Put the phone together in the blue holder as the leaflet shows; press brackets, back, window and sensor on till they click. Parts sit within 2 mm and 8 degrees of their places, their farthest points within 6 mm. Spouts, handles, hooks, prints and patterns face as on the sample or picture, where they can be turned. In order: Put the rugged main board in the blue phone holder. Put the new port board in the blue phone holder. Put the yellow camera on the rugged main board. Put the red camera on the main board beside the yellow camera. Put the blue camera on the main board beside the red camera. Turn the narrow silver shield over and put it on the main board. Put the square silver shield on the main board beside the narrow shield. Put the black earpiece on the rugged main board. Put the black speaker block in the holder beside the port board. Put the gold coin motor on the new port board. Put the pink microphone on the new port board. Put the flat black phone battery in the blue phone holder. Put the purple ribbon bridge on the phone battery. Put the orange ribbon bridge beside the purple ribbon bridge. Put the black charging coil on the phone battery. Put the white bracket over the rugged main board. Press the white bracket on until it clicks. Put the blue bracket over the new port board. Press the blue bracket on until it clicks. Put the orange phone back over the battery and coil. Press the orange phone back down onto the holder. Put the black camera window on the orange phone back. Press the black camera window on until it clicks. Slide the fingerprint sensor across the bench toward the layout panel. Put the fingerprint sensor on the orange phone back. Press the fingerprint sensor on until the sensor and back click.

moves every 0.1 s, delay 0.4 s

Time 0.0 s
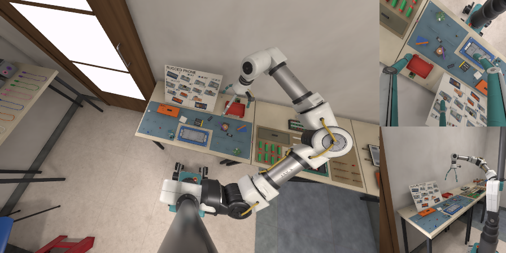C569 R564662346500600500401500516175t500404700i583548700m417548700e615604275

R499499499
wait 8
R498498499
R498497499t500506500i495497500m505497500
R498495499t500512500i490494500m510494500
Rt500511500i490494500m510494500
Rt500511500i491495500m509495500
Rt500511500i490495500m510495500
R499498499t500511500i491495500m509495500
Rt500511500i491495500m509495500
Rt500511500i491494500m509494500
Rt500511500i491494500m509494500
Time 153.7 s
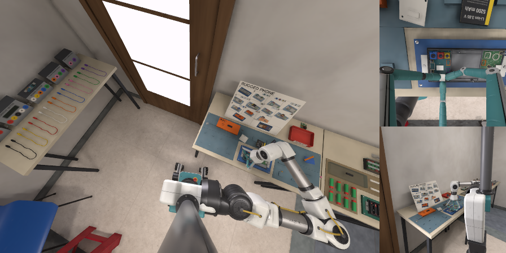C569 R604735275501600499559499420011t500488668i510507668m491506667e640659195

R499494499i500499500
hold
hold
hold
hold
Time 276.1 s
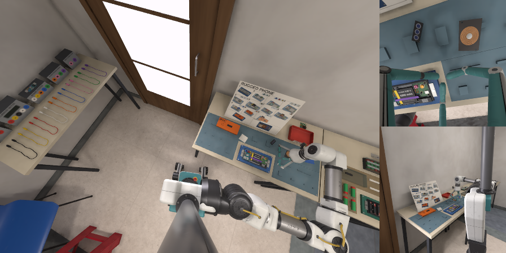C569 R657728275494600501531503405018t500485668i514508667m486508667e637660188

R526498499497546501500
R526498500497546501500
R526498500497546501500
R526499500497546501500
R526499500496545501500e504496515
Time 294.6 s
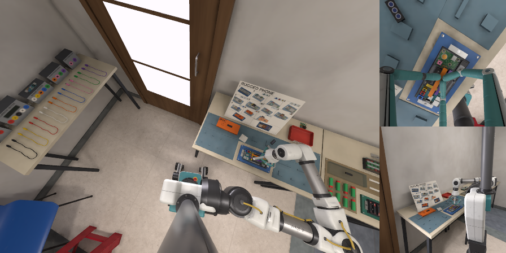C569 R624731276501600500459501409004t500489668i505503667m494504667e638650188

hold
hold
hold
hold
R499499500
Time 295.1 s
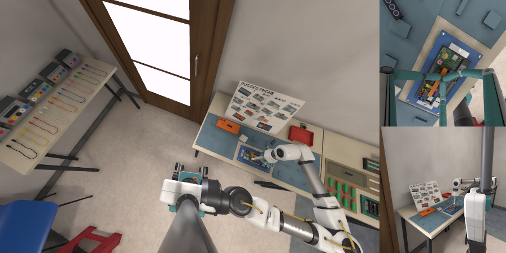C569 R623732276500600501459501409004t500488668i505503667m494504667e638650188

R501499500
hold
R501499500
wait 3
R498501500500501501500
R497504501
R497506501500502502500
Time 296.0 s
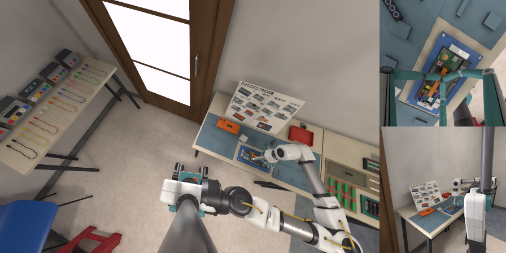C569 R624732276500600501459501409004t500488668i505503667m494504667e638650188

R498506501500501501500
R499505500
R499504500
hold
hold
hold
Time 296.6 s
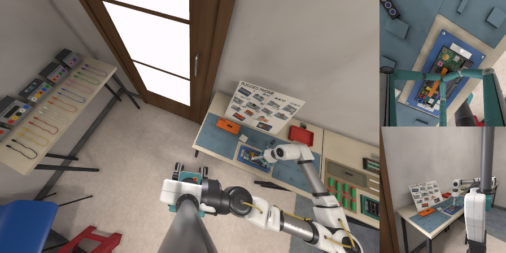C569 R624734276498600500457500410004t500488668i505503667m494504667e638650189

Rm502498499
R499499499t500501499i500500499m500499499
Rt500499500i504502500m496501500
R499498499t500497500i507503500m494503500
R499496499m494503501
R499494500t500497500
R499492500t500499500
R499492500
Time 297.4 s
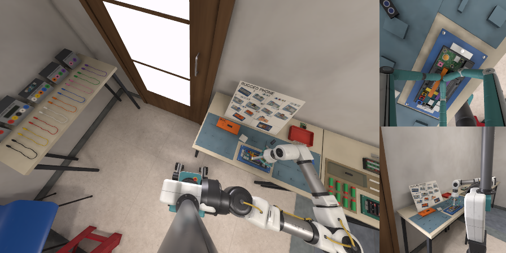C569 R624735276498600501457500410005t500489667i506504667m494504667e638650189

hold
R498496499
hold
hold
hold
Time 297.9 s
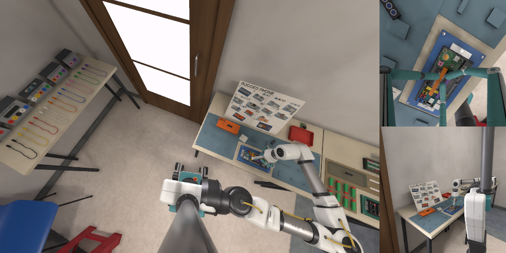C569 R624733277499600500457500410016t500485667i512507667m488507668e638650189

R503499498t500503500i498499500m503498500
R508499497500500499500t500505500i496498500m505497500
R511499496t500505500
R511499496500500498500t500505500i496498500m505497499
R507501497t500505500i496498500m505497500
R503504498t500505500i496498500
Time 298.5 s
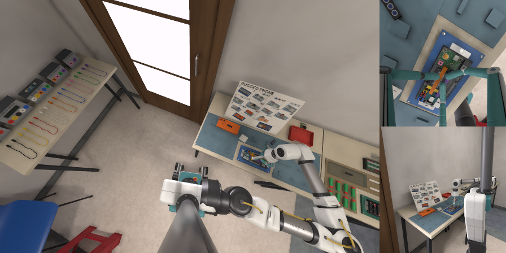C569 R624733276498600500457500410014t500486667i512507667m488507668e638650188

R500506499t500504500i496498500m503498500
R499508499t500502499i498499499m503498498
R499508499t500503498i496498498m505497497
R499508499t500504497i495497497m506496497
R499508499t500507496i492495495m509494495
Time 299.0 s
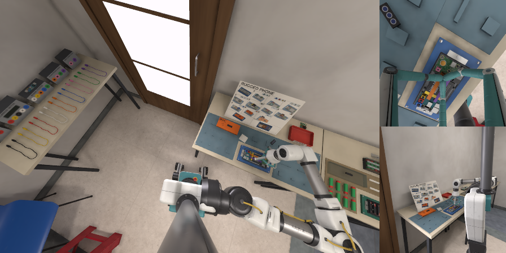C569 R628733275500600500457500410000t500494668i506504668m495503668e637650187

Rt500508496i490494495m511493494
hold
hold
R495505501e501504503
R491504503
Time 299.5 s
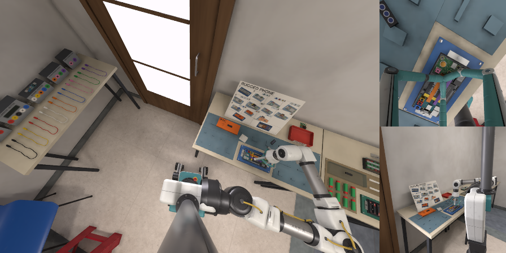C569 R628735276500600501457501410000t500496666i505503666m496503667e638650188

R485502505
R482501507
R480500507
R479499508
R478498508
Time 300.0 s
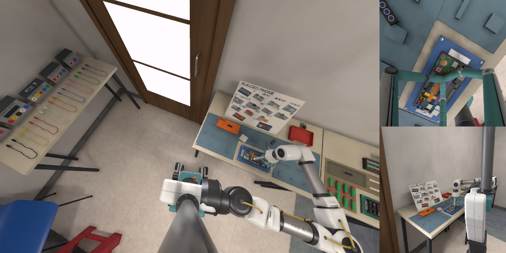C569 R627735277500600501457501410000t500496665i505503666m496503666e638650188

R478497507
R479496507
R479495507
R482494507i491494494
R484496506
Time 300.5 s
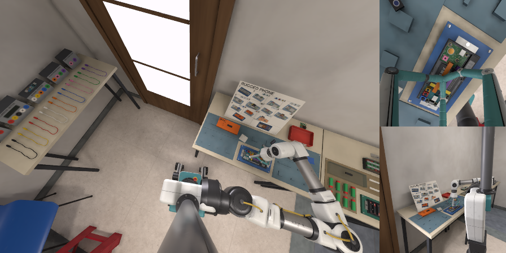C569 R619735279500600500457500410000t500496666i505503667m496503667e640651193

R489500503
R493505501
R497508500
R498508500
R499506499t500506497i492495496m509494495
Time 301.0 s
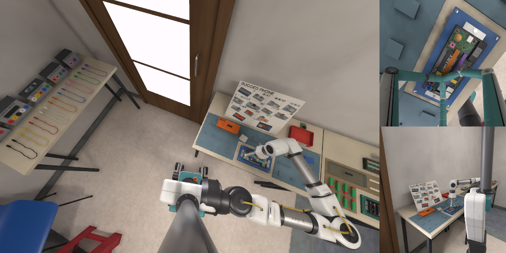C569 R612734282500600500457500410000t500496667i505503667m496503667e641651198

R499506499t500507496i491494494m510493494
hold
hold
hold
hold
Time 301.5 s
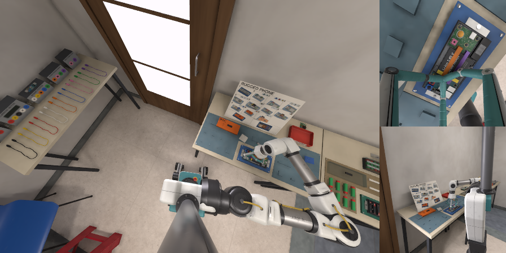C569 R612735283500600501457501409000t500496666i505503666m496503667e642651200

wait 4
R499498499t500505498i492495496m508494496
R500490499t500499500i498499499m502498499
R505480499t500492502i505503501m494503501
R512472499499499499500t500490501i508504501m491505500
R532476500499499498500t500493501e497501491
R552486501499498497500m496502501e497503488
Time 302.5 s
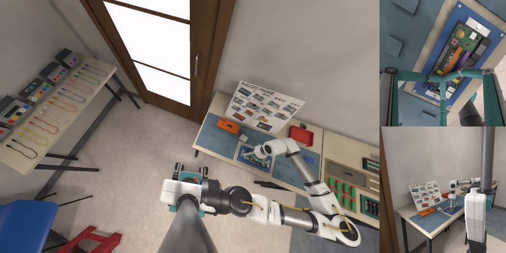C569 R612735283500600501457501409000t500496665i505503666m496503666e642651200

R568494502499498496500i501501500
R575497501498497496500
R578499500498497495500
R579499501498497495500
R580499501498497495500
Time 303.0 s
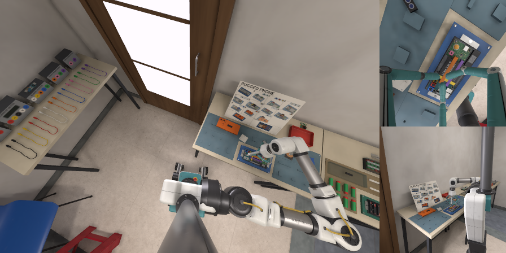C569 R620728283502600500459500409016t500486667i513507667m487507667e641651197

R579498501499497495500e503502510
R578499501499497495500e504503515
R574499501499498495500
R561503500499498495500
R545507500
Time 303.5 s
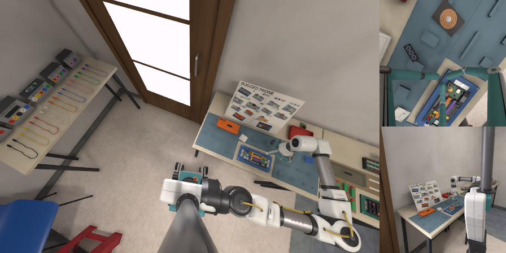C569 R652729284507600497462500407017t500486667i513507667m487507668e641651197

R527511499499499497500
R514512499
R505509499500500498500
hold
hold
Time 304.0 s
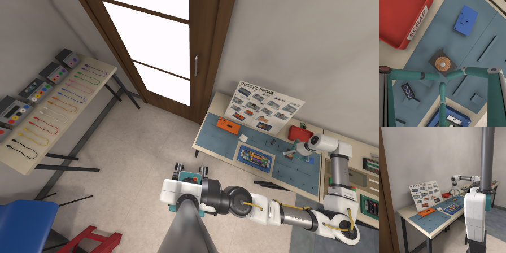C569 R680729284512599495465500406017t500486667i513507667m487507668e642651202

hold
R499499499
hold
hold
R499503500
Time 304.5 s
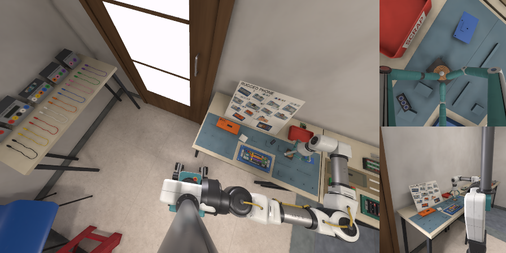C569 R683733284513599495465500406017t500486667i513507667m487507668e642651203

R500508500500499500500
R500512500
R500513500
R500512500
R500510499
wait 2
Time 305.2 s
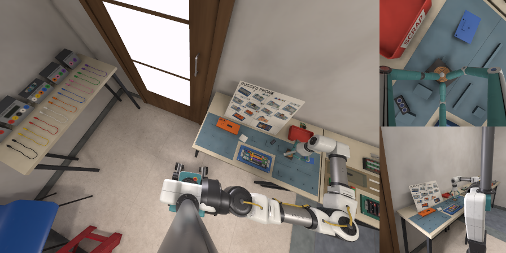C569 R684735284514599495466500406017t500486667i513507667m487507668e642651204

hold
hold
Rt500505500i496498500m505498499
hold
Rt500505500i496498500m505497500
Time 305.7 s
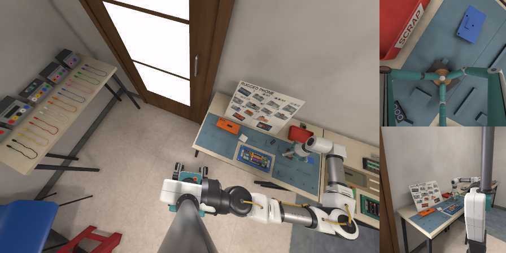C569 R684739284514599495466500406017t500486667i513507667m487507668e642651204

Rt500504500i499500500m504497500
Rt500501499i498499499m501499499
Rt500501499i497498498m502498498
hold
hold
hold
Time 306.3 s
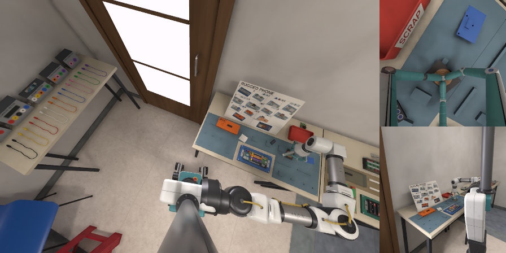C569 R684739284514599495466500406007t500492667i510506668m491505668e643651204

R499498500
R499497500
R498496500
R498493500
R497489500
R496485500
R493480499500499500500
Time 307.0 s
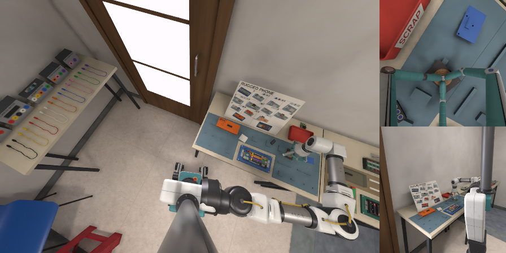C569 R684739284514599495466500406007t500491667i510506667m491505668e642651204

R482474498500498501500
R469471496500497502500
R451476493501496504500e496501482
R436485491501495505500e494501477
R426493490501494505500e494503478
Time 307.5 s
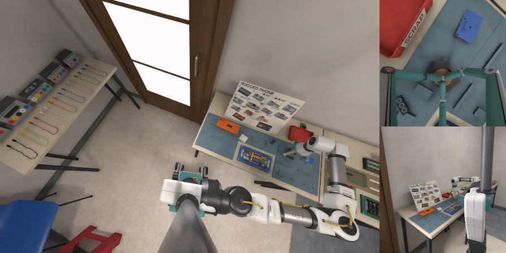C569 R683735284514599495467500406007t500491667i509506667m491505668e642651204

R421497489501494505500
R419498489501494505500
R419498488501494506500
R420498488501494506500
R424498489501494506500e497501491
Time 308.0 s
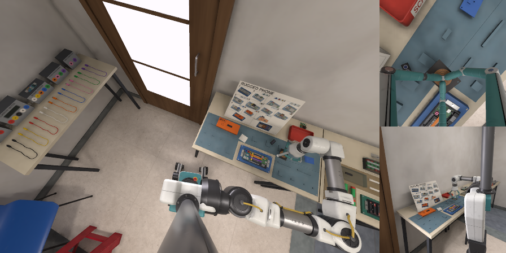C569 R661728282509600497473500404007t500491667i509505667m491505668e640651196

R434500491501495505500e498503495
R447502493501496504500
R465508495
R480510497
R491509498
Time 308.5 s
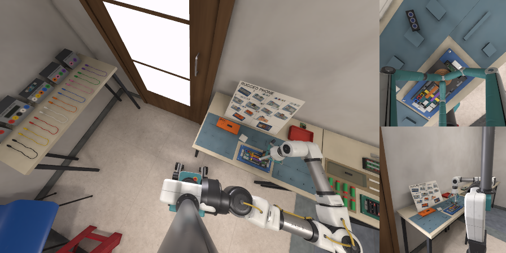C569 R630728278503600500481500402007t500491667i509505667m491505668e638651190

hold
hold
hold
R499499499
hold
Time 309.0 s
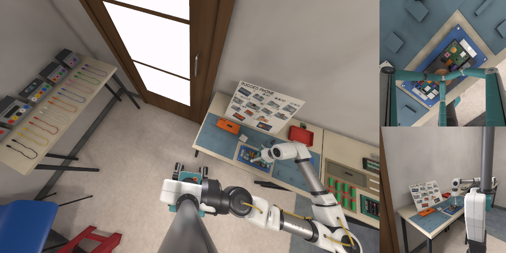C569 R619731277500600500483500401007t500491667i509505667m491505668e639651190

Ri498498499m503500499
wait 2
R499499500502500500500
R499500500504500500500
R500502500506500499500
R500503500506500499500
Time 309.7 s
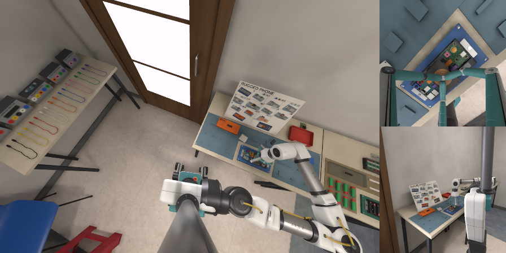C569 R619731277500600500483500401007t500491667i510505667m492505668e639651190

R499505500
R499506500
R499506500m501498499
R499504499501500500500
R499502499
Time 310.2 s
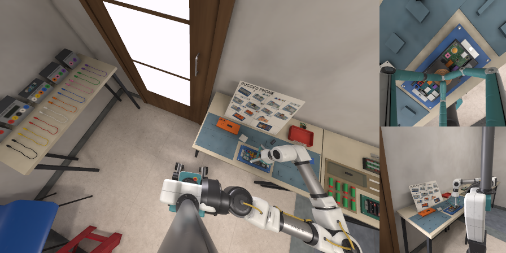C569 R619732277501600505484505401007t500491667i510505667m492506668e637651187

R499501499
hold
hold
R499499499i498499499m501499499
R499498499t500501500i499500500m501500500
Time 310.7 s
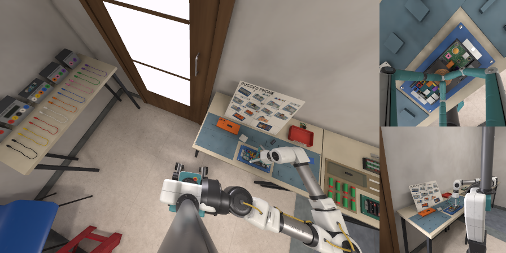C569 R619734277501600507484507402007t500491667i510505667m491505667e637651186

Rt500499500i501500500m499500500
Rt500498500i501501500m499501500
R499495499i502501500m498501500
R499492500t500498500i501501500
R499490500t500498500
R498490500
hold
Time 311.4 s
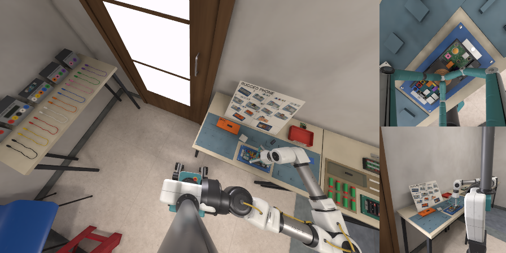C569 R619734277501600507484507402009t500490667i510506667m490505667e637651186

R498495499
hold
hold
hold
R499491499t500497501i503502500m497502500
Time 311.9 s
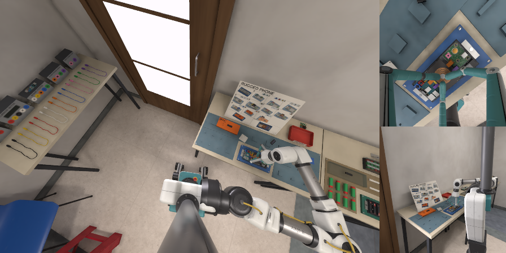C569 R619731277501600507484508402012t500487667i511506667m489506668e637650185

R498485500500501500500
R496483504500509500500e502504502
R494486510501519500500t500499500
R491492517501530501500
R489497521502538502500
R487499525502543503500
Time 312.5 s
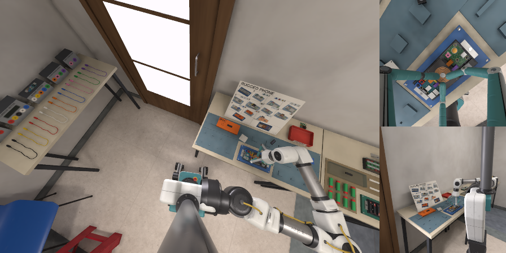C569 R619729277501600507483507402018t500485668i513508667m487507668e636650185

R487500526503545503500
R487500526503546503500e508502530
R487500526503547503500e508504529
R486500527503547503500
R486500527504546504500
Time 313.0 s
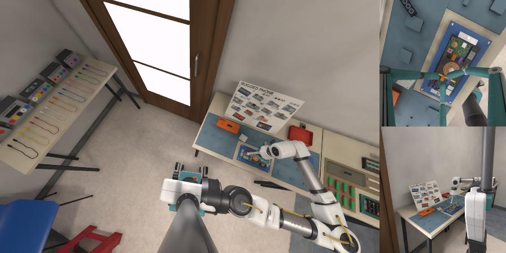C569 R616727285502600509447508416019t500484668i514508668m486508668e640652193

R486500526504546504500
R486500526504546504500
R486500526504546504500
R487500527504546505500
R487501526504546505500
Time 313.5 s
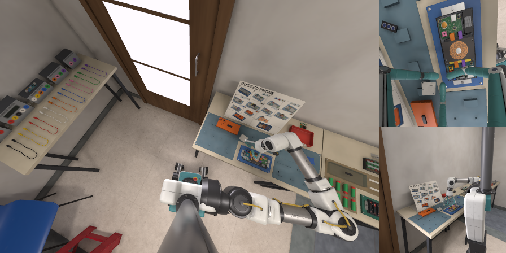C569 R611727295504599511407508465019t500484668i514508668m486508668e643652205

R488501524504544505500
R490505519504537504500
R493509514503529503500
R495512508502518502500
R498514504
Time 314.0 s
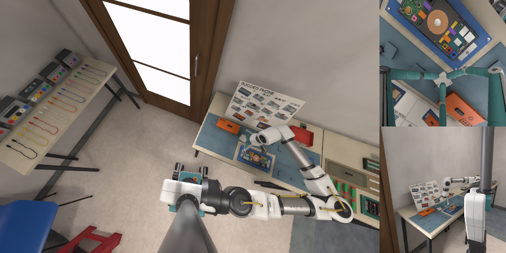C569 R607728306506599513404502528019t500484668i514508668m486508668e645652218

R499511501
hold
R499501500
hold
hold
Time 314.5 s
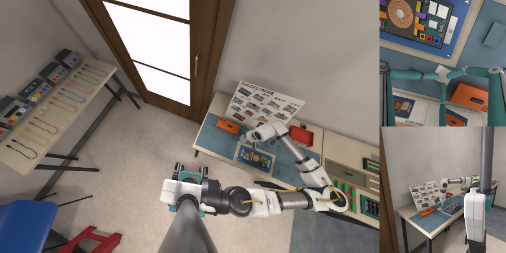C569 R604731312507599514421497561019t500484668i514508668m486508668e645653225

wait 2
R499503501501500499500
R499507503
R499511503
R499513503501500500500
R500512503
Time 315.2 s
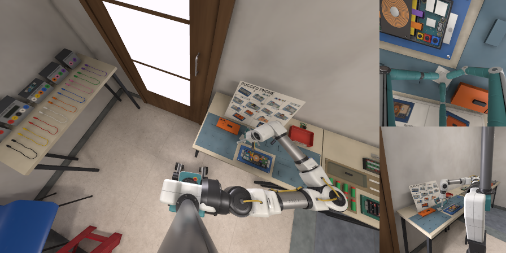C569 R604733312506599514421496562019t500484668i514508668m486508668e645653226

R500510502
R500507501
hold
hold
hold
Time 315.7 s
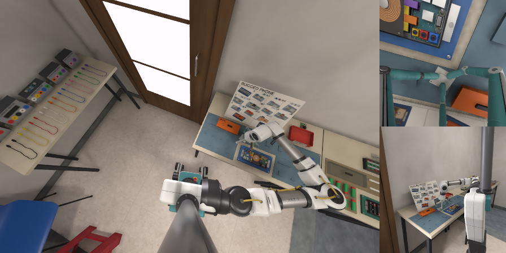C569 R605738314507599515421496562019t500484668i514508668m486508668e645654227

Rt500503500i498499500m503498500
Rt500505500i496497500m505497500
Rt500505500
Rt500501500i499500500m505497500
Rt500498501i501501500m501500500
Rt500502499i496498498m503499498
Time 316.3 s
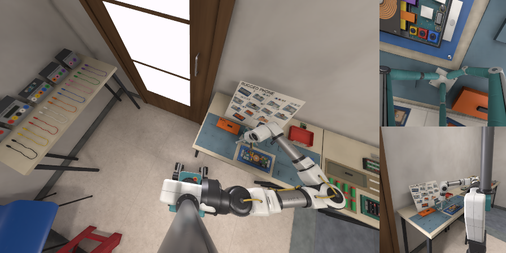C569 R605740314507599515421496562018t500485667i514508667m487507668e645654227

R498499499i496498498
hold
hold
R499498499
R499496499
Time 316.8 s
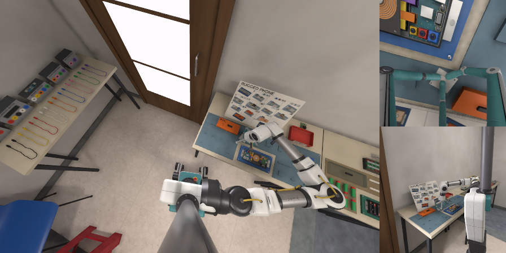C569 R605740314507599516421496562010t500489667i512506668m491505668e645654227

R499493499
R498489498
R498485497500499499500m503499498
R498483495500496499500
R499481493499487498500
